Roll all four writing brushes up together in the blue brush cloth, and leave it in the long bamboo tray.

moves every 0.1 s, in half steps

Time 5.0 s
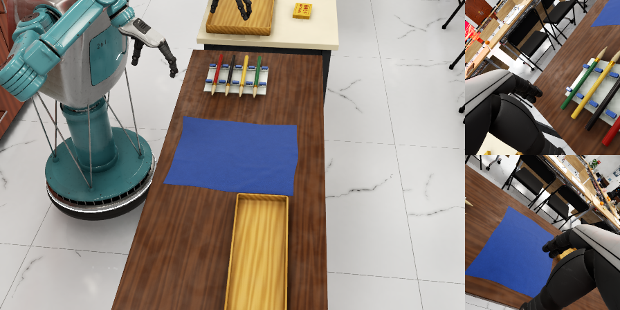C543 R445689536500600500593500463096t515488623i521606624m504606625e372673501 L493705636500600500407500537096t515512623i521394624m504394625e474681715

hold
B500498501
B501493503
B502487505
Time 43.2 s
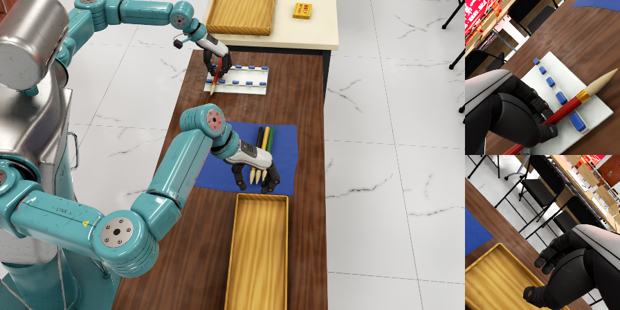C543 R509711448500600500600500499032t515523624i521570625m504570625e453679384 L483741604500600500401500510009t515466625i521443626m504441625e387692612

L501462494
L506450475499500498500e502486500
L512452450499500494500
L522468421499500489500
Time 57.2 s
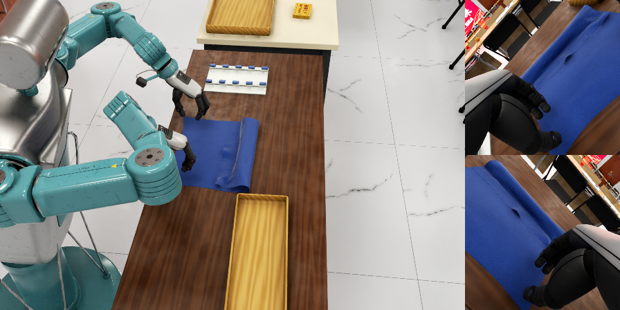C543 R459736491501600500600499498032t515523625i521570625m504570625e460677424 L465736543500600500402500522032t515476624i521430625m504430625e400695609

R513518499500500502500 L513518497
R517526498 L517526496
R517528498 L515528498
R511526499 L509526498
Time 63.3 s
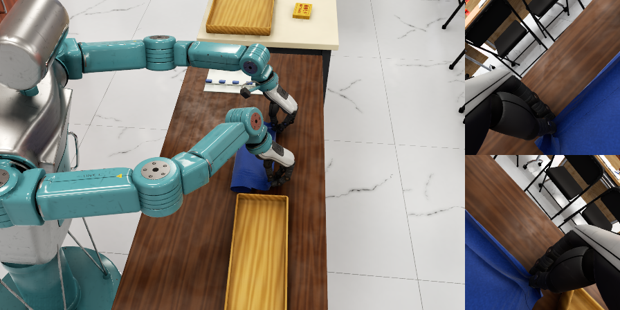C543 R523742483486599502599514499000t515541625i521553626m503548625e461686424 L529742535486599501404486522000t515460625i522448626m503453624e445697564

R508500500t500490499i500511499m500515500 L508498500t500509499i500489499m500482502
R508500500t500487499i501511499m501514500 L509498498t500512500i499488500m501486501
R506500499i500510500m500510501 L507500498t500512501i499489500m501491500
R504500499t500495500i500504500m500504500 L506500499t500505500i500496500
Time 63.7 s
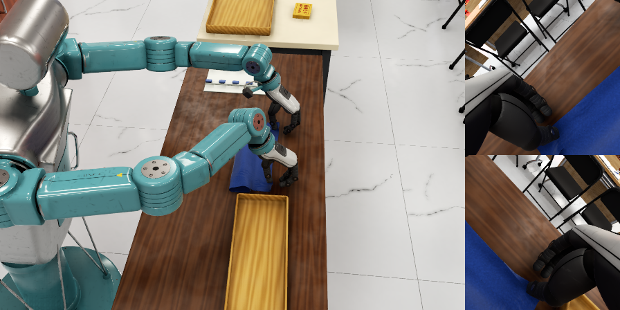C543 R525742483486599502599514499019t515530624i521564625m504563625e461686425 L531742535486599502403486522019t515470624i521436625m504437625e446697562

L504500501t500501500m500499500
R502500500i500499500 Lt500499500i500501500
Rm500499500 Li500501500
hold
Rt500498500i500502500m500502500 Lt500501500i500499500m500499500
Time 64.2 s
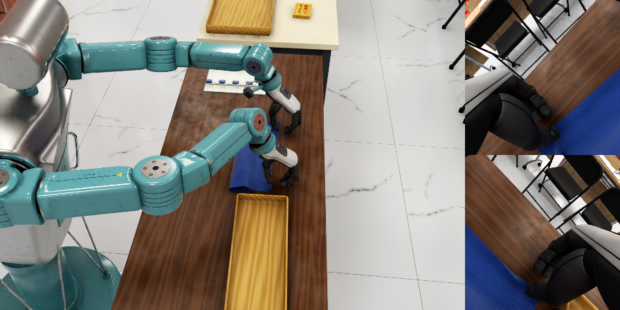C543 R525742483486599502599514499019t515530624i521564625m504563625e461686425 L531742535486599501403486522019t515470624i521436625m504436625e446697562

R500494500t500492500i500508500m500508500 L500494498t500507500i500493500m500493500
R502484500t500487500i500513500m500514500 L502484499t500512500i500488500m500488500
R502474500t500483500i500517500m500517500 L502476499t500517500i500484500m500484500
R502468500t500482500i500518500m500518500 L502472500t500518500i500483500m500483500
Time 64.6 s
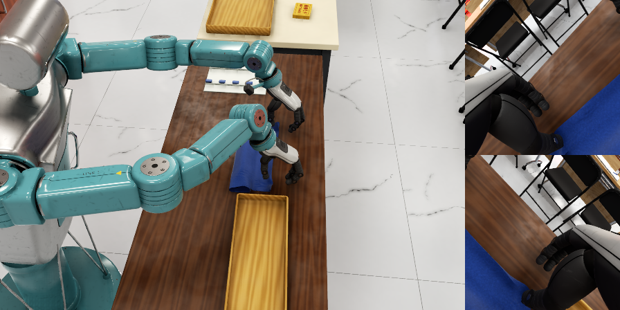C543 R525738483486599502599514499049t515515624i521579625m504579625e461685425 L532739535486599501403487522046t515483625i521422625m504422626e446695561

R497468503t500483500i500516500m500516500 L498470500t500518500i500483500m500483500
R490472508500498498500 L492472500i500488500
R477478517499496496500 L479476501500502498500
R466486522499494494500 L465482500499506494500e477504558
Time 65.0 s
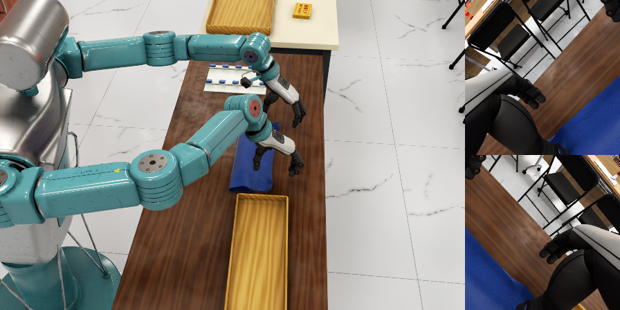C543 R522733485488599502599512500075t515502624i521592625m504592625e461681425 L529733535488599502404488523075t515498625i521408625m504408626e446693564

R458492527500492492500 L456490502498508491500
R456496526500492492500 L452496501498508491500
R456498528499494494500 L451498500498508493500
R455500530499494494500 L449498500498508493500
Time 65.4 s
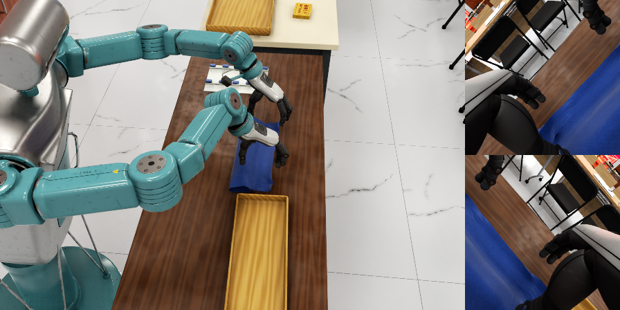C543 R513732491494600501600506505076t515501624i521592625m504592625e461680422 L519732535494600501404494529076t515499625i521408625m504408626e439696577

R455500530500494492500 L449498500498506493500
R456500528500492492500 L451498500498506493500
R464498522499494494500 L461500501499506494500
R473498518499496496500 L471500499499506496500
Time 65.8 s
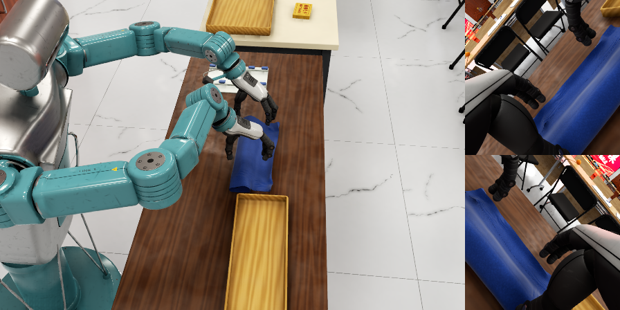C543 R505732496500600501600500510076t515501624i521592625m504592625e461679422 L510732535500600501406500533076t515499625i521408625m504408626e432699586

R485500511 L484500498
L494500501
hold
R500500500
hold
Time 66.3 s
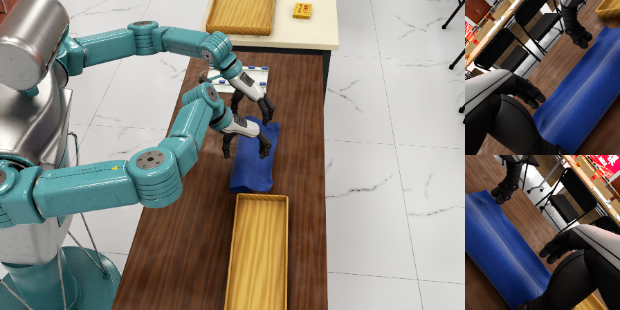C543 R504732497500600500599500510076t515501624i521592625m504592625e461678423 L509732535500600500406500534076t515499625i521408625m504408626e431699588

R500506500500498500500 L500506500
R502522499 L500522500500498500500
R504536499500496500500 L500536500500496500500
R504542499 L500542500
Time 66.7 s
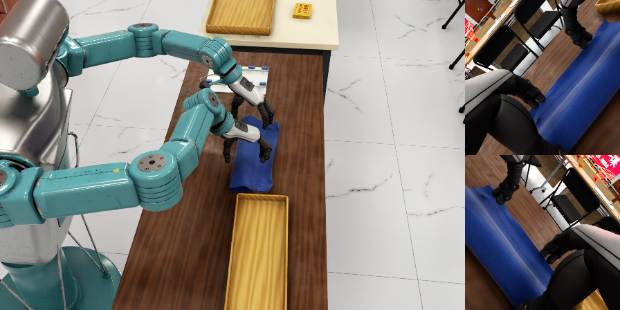C543 R505737497500600500599500512076t515501624i521592625m504592625e461680423 L509737535500600500405500533076t515499625i521408625m504408626e430701588

R502540500 L500540500e496510501
R502536500 L500536500
R500528500 L500528500
R500516500 L500518500
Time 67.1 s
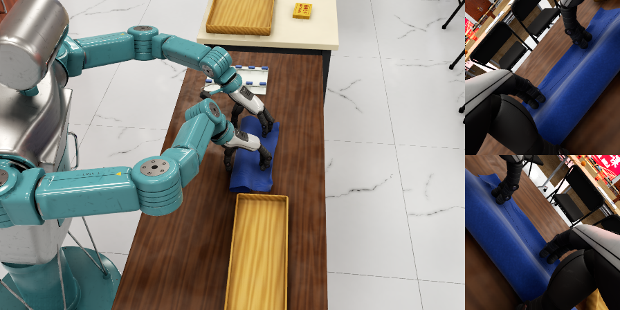C543 R505744497500600500599500513076t515501624i521592625m504592625e461684423 L509744535500600500405500532076t515499625i521408625m504408626e429703588

R500504500
hold
Lm500499500
hold
R500502500 L500502500
R500506500 L500504500
R500508500 L500506500
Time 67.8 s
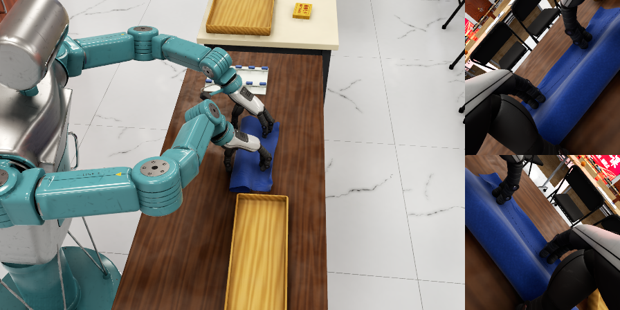C543 R505744497500600500599499513076t515501624i521592625m504592625e461685423 L509744535500600500405500532076t515499625i521408625m504408625e429704588

R500508500t500503500i500498500m500499500 L500508500i500501500m500501500
R500508500t500507500i500494500m500495500 Lt500496500i500505500m500505500
Rm500494501
Rt500507500i500494500 Lt500496500i500505500m500505500
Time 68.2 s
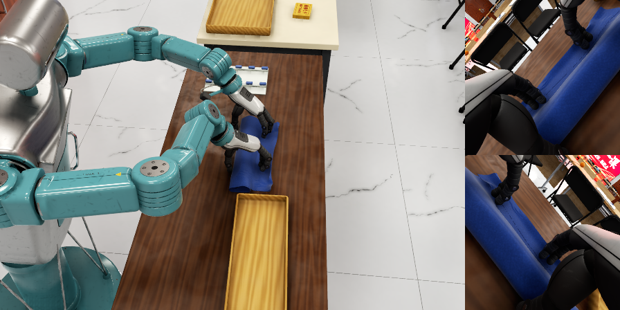C543 R505744497501600501599499513071t515504624i521589625m504590624e461685423 L509744535501600500405501532073t515498625i521411625m504410625e429704588

Rt500506500i500494500m500495500 L500508500t500496500i500505500m500505500
Rt500506500i500494500m500495500 Lt500495500i500505500m500505500
Rt500506500i500495500 Li500505500m500505500
Ri500495501m500495501 Lt500495500i500505500m500505500
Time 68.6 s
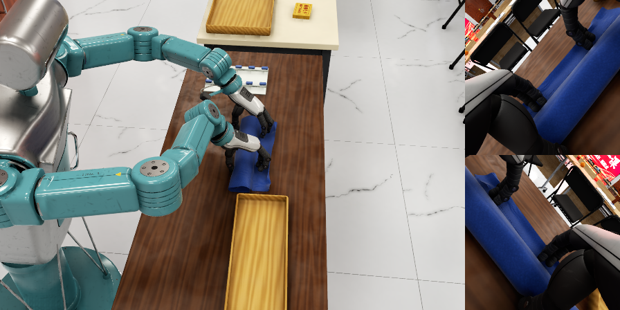C543 R505744497501600501599499513060t515509624i521582625m504585625e461685423 L509744534501600500405501532065t515495624i521415625m504415625e429704588

Rt500505500i500495500 Lt500495500i500505500m500505500
Rt500505501i500495500m500495501 Lt500495500i500505500m500505500
Rt500504500i500495499m500495500 Lt500495500i500505500m500504500
Rt500504500i500495500m500495500 Lt500495500i500505500m500504500
